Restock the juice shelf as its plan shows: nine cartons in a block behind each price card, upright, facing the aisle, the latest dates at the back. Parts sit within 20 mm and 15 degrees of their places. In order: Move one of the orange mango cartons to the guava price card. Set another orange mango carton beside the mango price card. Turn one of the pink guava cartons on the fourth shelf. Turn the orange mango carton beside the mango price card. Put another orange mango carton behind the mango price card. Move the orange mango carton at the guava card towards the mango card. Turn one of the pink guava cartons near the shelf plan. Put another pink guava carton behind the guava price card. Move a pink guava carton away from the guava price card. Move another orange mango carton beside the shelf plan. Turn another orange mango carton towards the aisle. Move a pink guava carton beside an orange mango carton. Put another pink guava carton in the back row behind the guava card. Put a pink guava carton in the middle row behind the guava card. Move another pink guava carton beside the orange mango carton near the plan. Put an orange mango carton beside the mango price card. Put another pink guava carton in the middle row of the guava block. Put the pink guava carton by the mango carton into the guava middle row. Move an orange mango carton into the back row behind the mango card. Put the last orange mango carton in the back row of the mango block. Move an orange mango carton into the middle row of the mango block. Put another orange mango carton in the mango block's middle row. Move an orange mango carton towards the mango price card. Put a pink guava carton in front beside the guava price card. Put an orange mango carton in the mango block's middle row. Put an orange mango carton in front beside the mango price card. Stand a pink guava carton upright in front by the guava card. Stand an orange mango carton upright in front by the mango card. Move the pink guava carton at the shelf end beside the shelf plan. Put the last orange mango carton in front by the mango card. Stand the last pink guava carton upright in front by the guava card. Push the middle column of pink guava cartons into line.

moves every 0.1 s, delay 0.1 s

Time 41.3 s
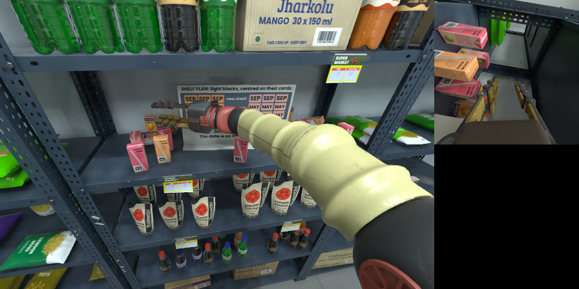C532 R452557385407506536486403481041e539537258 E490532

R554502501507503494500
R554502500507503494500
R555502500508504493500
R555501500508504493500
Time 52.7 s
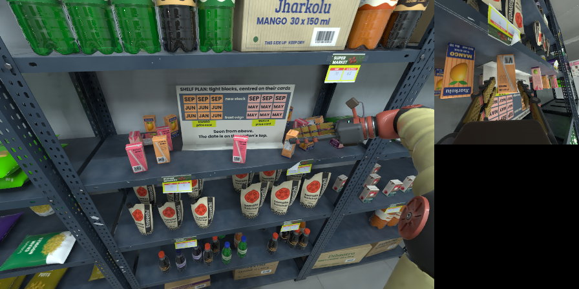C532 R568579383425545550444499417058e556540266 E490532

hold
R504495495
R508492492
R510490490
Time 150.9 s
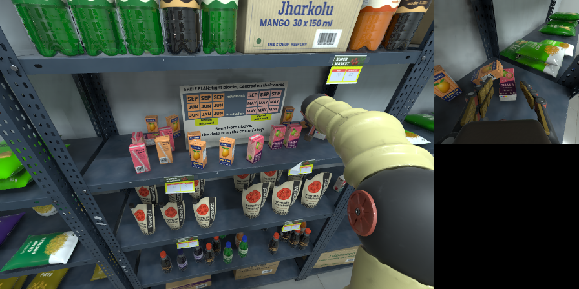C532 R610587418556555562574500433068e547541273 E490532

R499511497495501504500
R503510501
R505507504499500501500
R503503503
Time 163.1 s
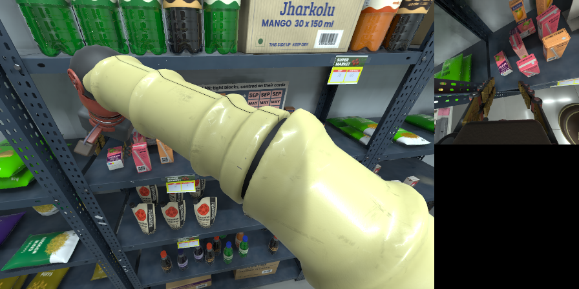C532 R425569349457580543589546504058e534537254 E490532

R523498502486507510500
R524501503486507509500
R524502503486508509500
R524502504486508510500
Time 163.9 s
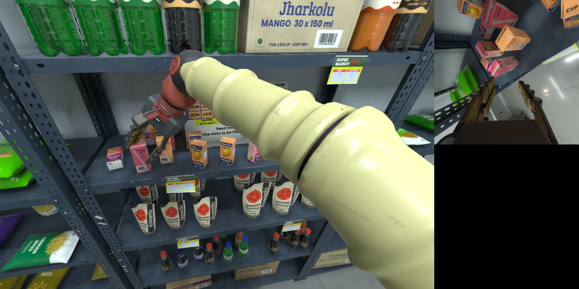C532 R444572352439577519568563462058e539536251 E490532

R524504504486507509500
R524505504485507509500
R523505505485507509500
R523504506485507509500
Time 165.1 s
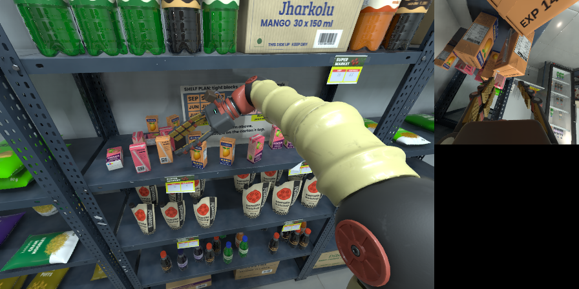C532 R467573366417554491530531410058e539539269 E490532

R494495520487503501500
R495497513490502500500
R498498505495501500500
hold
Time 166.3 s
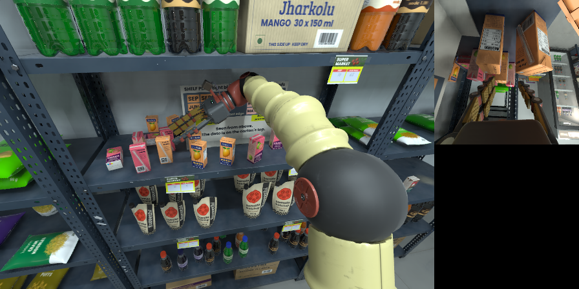C532 R464572377416552482527509404058e536543286 E490532

R496505507495498498500
R494506501497499497500
R489507496500500496500
R488507494501500496500
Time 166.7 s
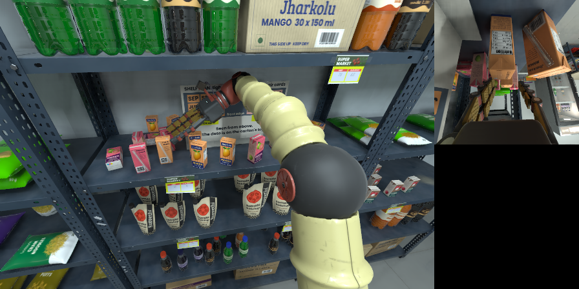C532 R460575379420554476529500404058e534546292 E490532

R491507495501500497500
R496503498
hold
hold
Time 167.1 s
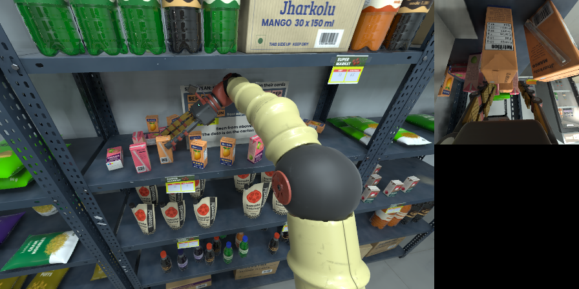C532 R456578378422558476529500404058e532546292 E490532

R502499499500500500460
R502499499500500500460
R501498499500500500460
R501498499
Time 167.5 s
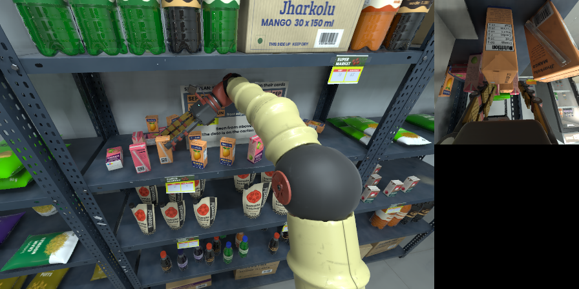C532 R456578378422558476529500404058e532546292 E490532

R501498499500500500460
R502499499500500500460
R502498499500500500460
hold
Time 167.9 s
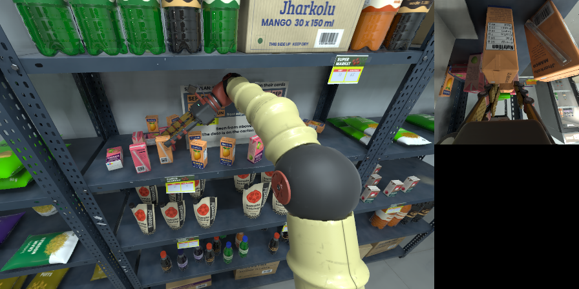C532 R456578378422558476529500404033e532546292 E490532

hold
hold
R501497498
R502491498500500503500
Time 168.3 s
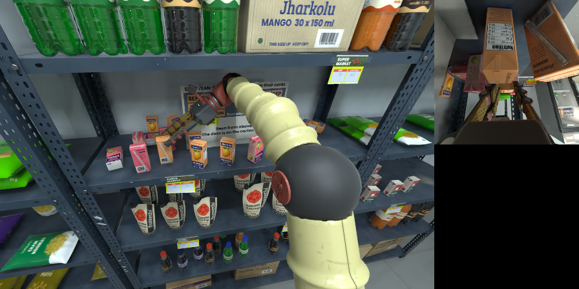C532 R456578378422558476529500404032e532546292 E490532

R502485497499500506500
R505484492500498506500
R508487488501496505500
R506492490
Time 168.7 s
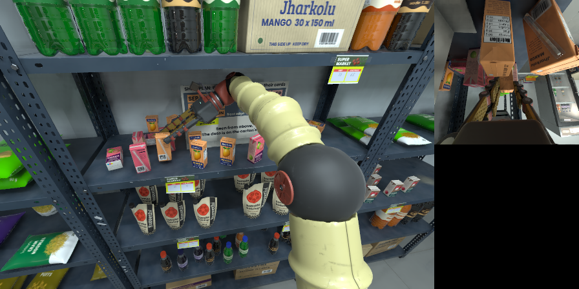C532 R457574377419553475530501405032e533546291 E490532

hold
hold
hold
hold
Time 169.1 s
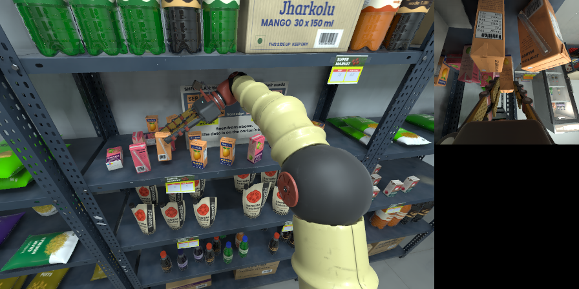C532 R458573375419552473533502405032e533545290 E490532

hold
hold
hold
R508498486502496501500
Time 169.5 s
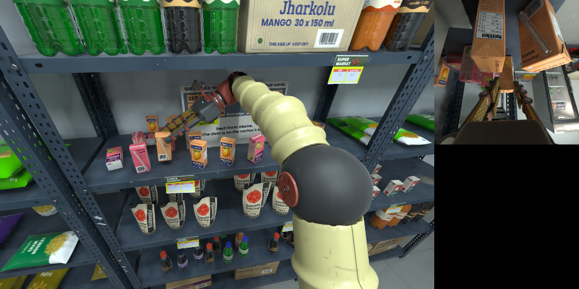C532 R458573375419552473533502405032e534545290 E490532

R515498472505491501500
R522498460507487501500
R525500454508485501500
R525502454509484501500
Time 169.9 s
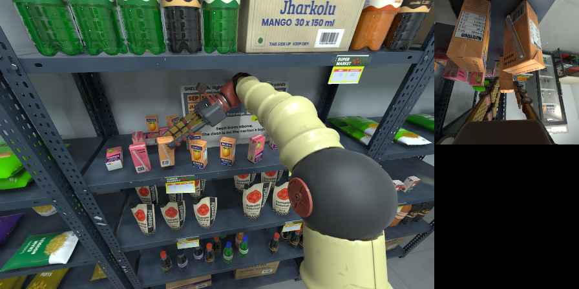C532 R463573364421552468543509410032e535543283 E490532

R526503456509483501500
R525506462509482499500
R524510469510483498500
R522514477511483497500
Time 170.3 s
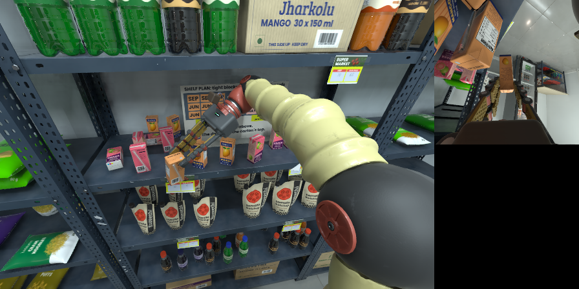C532 R473575346430557457562521425032e538539272 E490532

R522517482511484496500
R521518488511485495500
R522519492511485494500
R522519495510484494500
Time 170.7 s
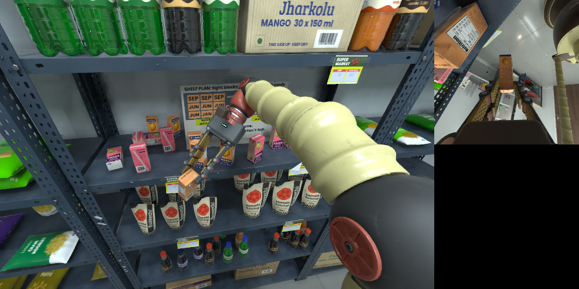C532 R482583339443568453579528446032e538539267 E490532

R522518496510484494500
R523516498509484493500
R523514499509484493500
R523513500508484493500
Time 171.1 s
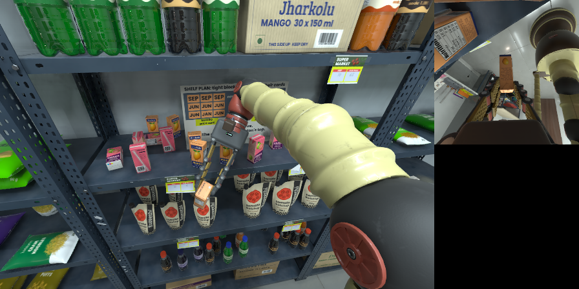C532 R492592337462579452592526470032e538539267 E490532

R524511501507483493500
R525509502506483493500
R525508503506483493500
R525506503506483492500
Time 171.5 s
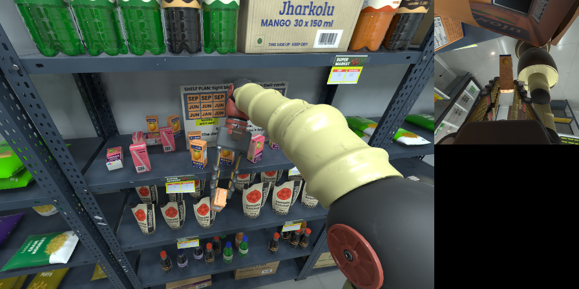C532 R502597338482587454598518496032e537539267 E490532

R525504504505483492500
R525502505504483492500
R525500505503483492500
R525498506502482492500
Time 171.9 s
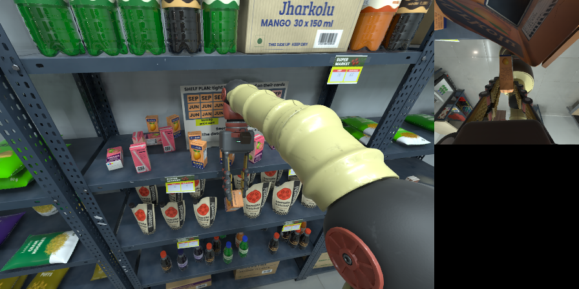C532 R512600340503591459597507523032e536539267 E490532

R525497506502482492500
R525496507502483491500
R524493507501483491500
R524491508500483491500
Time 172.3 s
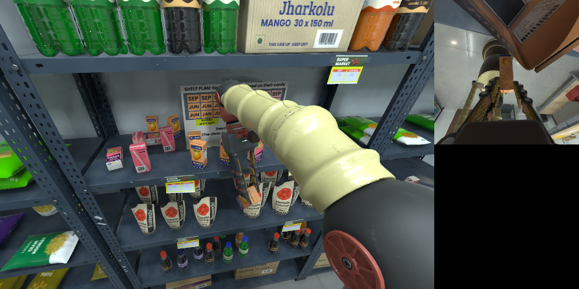C532 R523600343525590465588494547032e536539266 E490532

R523490508499483491500
R523489508498483491500
R522487509498483490500
R521484510498484490500
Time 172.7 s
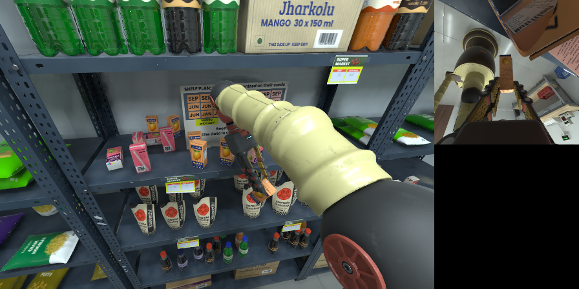C532 R532596346544585472572485568032e535539266 E490532

R520483510497484490500
R520481510496484490500
R519480510495485489500
R517479512495485489500
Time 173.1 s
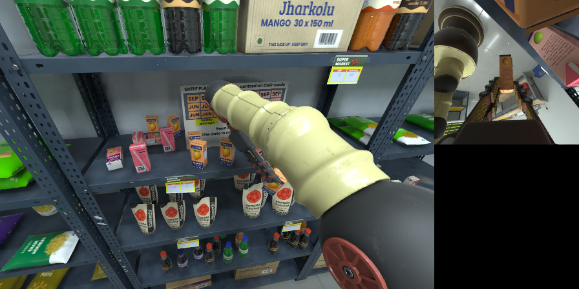C532 R541589351562576481550480584032e535539266 E490532

R514478514495485489500
R512476515494485489500
R510475518493486488500
R507475521493487488500
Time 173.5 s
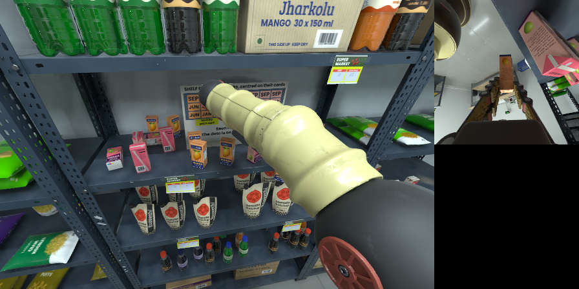C532 R547580357577564490527482594032e533539266 E490532

R503476524493487488500
R498478526493488490500
R493480529493489491500
R485483536494490493500
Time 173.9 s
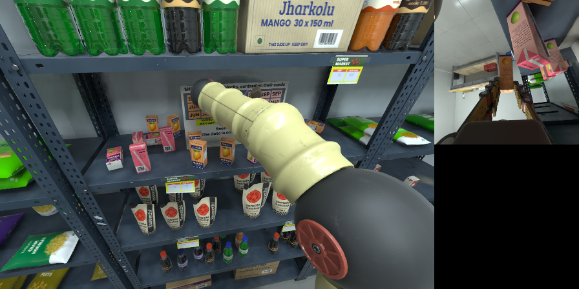C532 R548570368587550499506490599032e530540272 E490532

R478486541496491495500
R473492543497491497500
R471498540498492499500
R471504532499493502500
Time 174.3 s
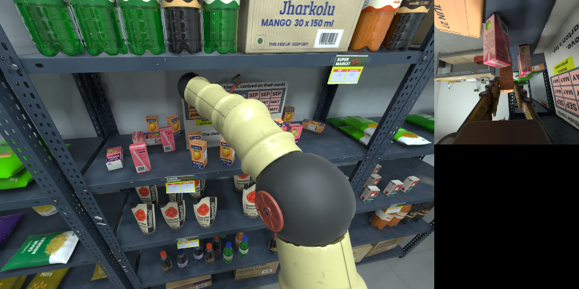C532 R538565385590544507493498600032e522545286 E490532

R473510525500494504500
R479514516500496506500
R484515509500497506500
R491509503500498504500
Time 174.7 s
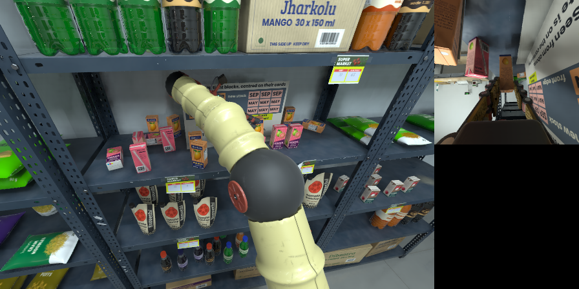C532 R526569397586548513485500599032e516550295 E490532

hold
hold
hold
hold
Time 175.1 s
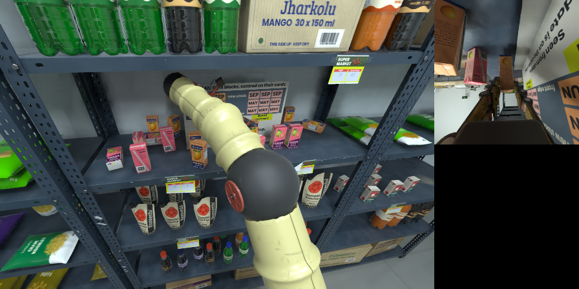C532 R524572398585551515483499599032e515551296 E490532

hold
hold
R498505500499500503500
R496512501499499505500
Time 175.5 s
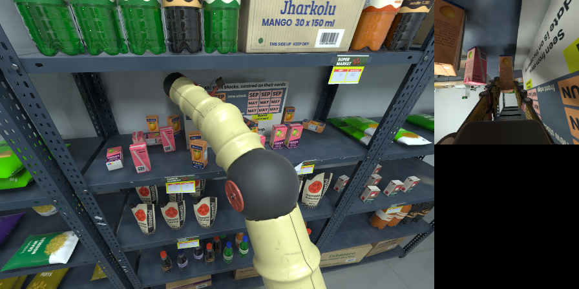C532 R524572398584551515483499599032e515551296 E490532

R497513501499499505500
R500509500499500505516
R501504499
hold
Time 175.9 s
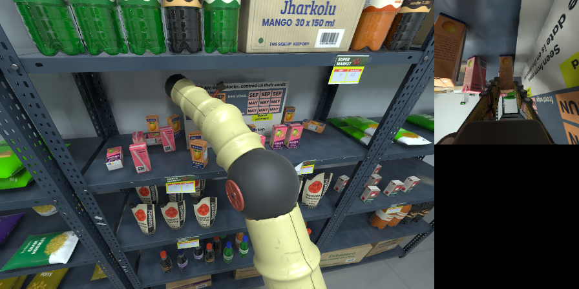C532 R522578399580558514483500598032e515551296 E490532

hold
hold
R502499499
hold
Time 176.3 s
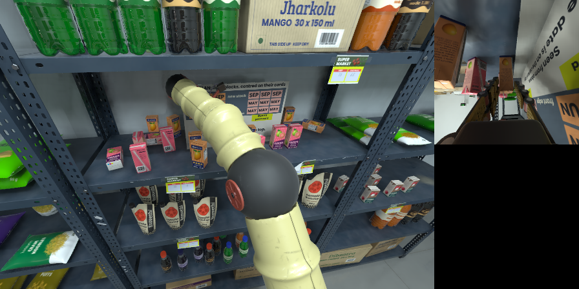C532 R522578399580558514483500599041e515551296 E490532

hold
hold
hold
R496494498500500498500
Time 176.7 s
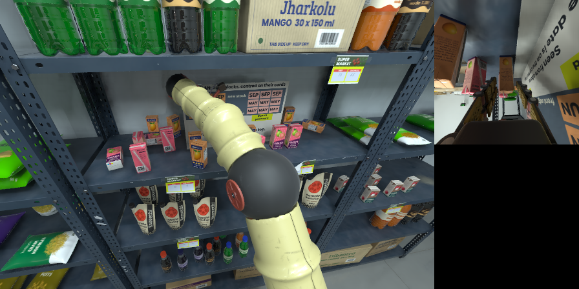C532 R522578399580558514483500599048e515551296 E490532

R492489496501499496500
R490486492501499495500
R492485487501499494540
R495482478501497494540
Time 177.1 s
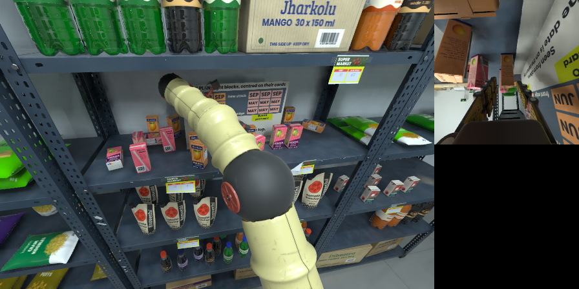C532 R518574396583553516482500598048e514551296 E490532

R500479471501496493540
R506479470501495494540
R510485477501494495540
R516490487500495496540
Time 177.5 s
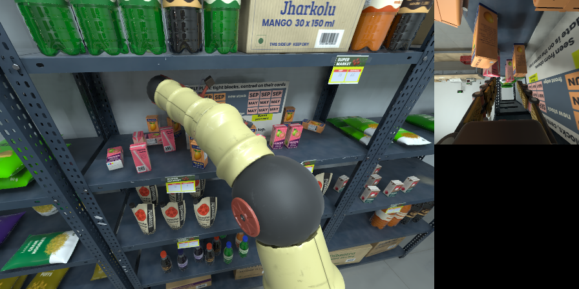C532 R518566386587544523475500597054e516546285 E490532

R523495496500496498540
R532500505499496499540
R540502511499496499540
R547503515499496500537
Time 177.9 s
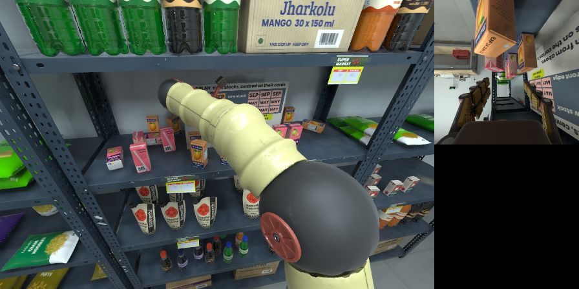C532 R529565386587541529468502595087e523542276 E490532

R551503518498496501500
R553501517498495502500
R553499515499494502500
R554498514499493502500
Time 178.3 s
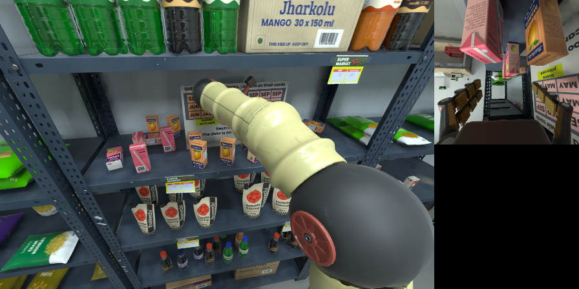C532 R551567393584543533462504592120e530540273 E490532

R554499515499493502500
R553501518498493502500
R552504521498493502500
R550506523499493503500
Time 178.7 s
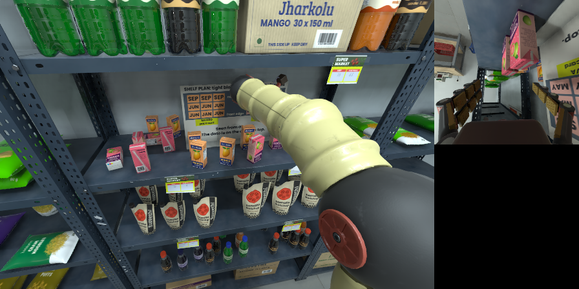C532 R574567401579547540453506588120e537539270 E490532

R548509525499493503500
R544511529499492503500
R540514534499491503500
R534515537499491503500
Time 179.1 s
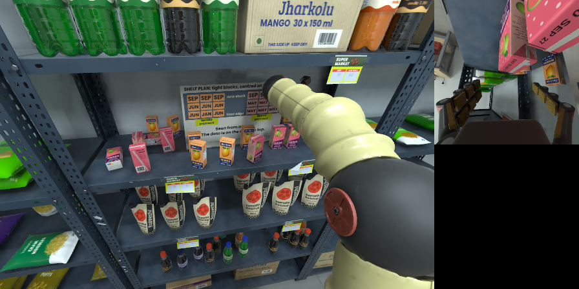C532 R594573414572552546443506582120e541540275 E490532

R529516537500491503500
R522514530500492502500
R515510521500494502500
R507504510501496502500
